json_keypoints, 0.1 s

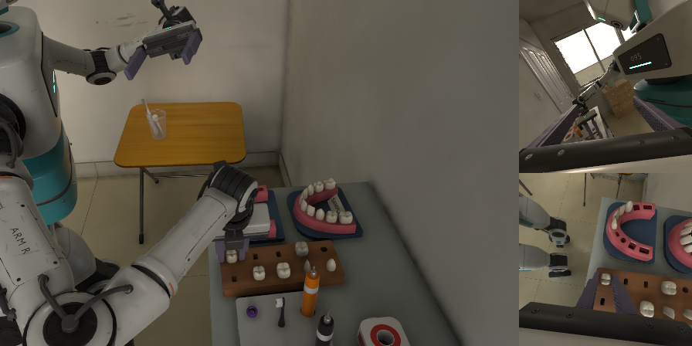R 404 -263 42, 8 33 -94, 97 -24 0, 31. L 355 66 330, -44 -90 -7, -84 44 -31, 128. Base. Camera 223 -821 690, 32 73 -60, 92 -38 2
{"right": {"points": [394.7, -302.5, 155.3, 379.6, -257.0, 42.4, 428.8, -269.3, 42.2]}, "left": {"points": [407.4, 173.0, 338.6, 292.3, 97.9, 307.1, 417.0, 33.1, 353.4]}, "base": [0.0, 0.0, 0.000]}

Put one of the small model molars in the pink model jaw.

{"right": {"points": [394.7, -302.4, 155.4, 394.5, -260.6, 42.4, 413.9, -265.5, 42.4]}}
